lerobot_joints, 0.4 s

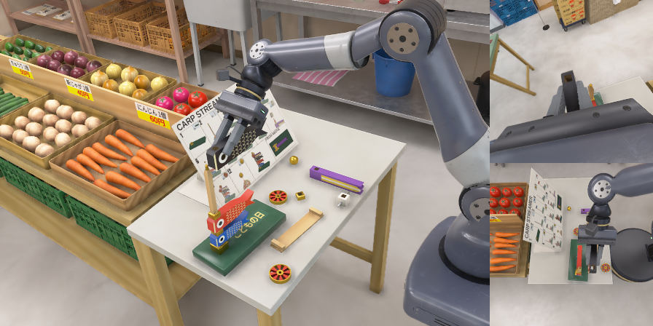R joints -2 37 67 52 76 83, 588 191 354, 6 76 -64, 100 -8 -1, 23. Torso joints 487. Base. Camera -28 836 948, 53 -61 -59, -80 -60 -10
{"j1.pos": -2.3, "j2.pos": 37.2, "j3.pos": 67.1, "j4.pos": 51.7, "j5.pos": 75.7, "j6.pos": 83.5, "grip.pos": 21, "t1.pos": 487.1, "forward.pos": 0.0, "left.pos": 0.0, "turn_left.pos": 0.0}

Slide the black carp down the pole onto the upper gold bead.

{"j1.pos": -1.8, "j2.pos": 42.1, "j3.pos": 60.0, "j4.pos": 51.6, "j5.pos": 77.5, "j6.pos": 84.7, "grip.pos": 0, "t1.pos": 487.1, "forward.pos": 0.1, "left.pos": -0.1, "turn_left.pos": 0.0}
